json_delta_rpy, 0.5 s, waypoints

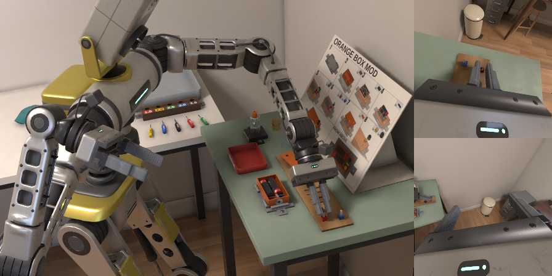R 310 -381 1251, 93 3 -37, 18 -90 39, 110. L 561 17 879, 39 -62 -68, -84 -54 1, 13. Base. Camera 772 -1229 1910, -32 78 -54, 94 32 -9

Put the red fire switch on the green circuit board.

{"left": {"position": {"x": -5.2, "y": 2.7, "z": 15.0}, "grip": 0.00}, "base": {"forward": -0.1, "left": 0.0, "turn_left": 0.0}}
